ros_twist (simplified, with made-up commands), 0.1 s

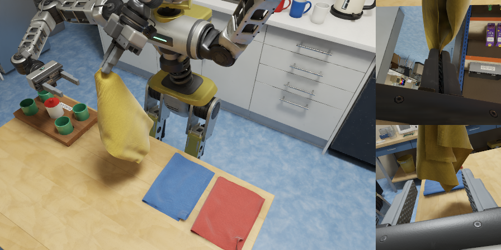R 369 -187 1090, 0 100 -9, 100 0 0, 60. L 390 41 1264, 63 -27 -73, 38 93 -2, 3. Base. Camera 807 524 1691, -60 -35 -72, -51 86 1

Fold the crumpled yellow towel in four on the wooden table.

right_twist: {linear: {x: 0.000, y: 0.000, z: 0.000}, angular: {x: 0.00, y: 0.00, z: 0.00}}
right_gripper: {position: 0.060}
left_twist: {linear: {x: 0.003, y: -0.004, z: 0.002}, angular: {x: 0.04, y: 0.07, z: 0.68}}
left_gripper: {position: 0.000}
cmd_vel: {linear: {x: 0.000, y: 0.000}, angular: {z: 0.00}}
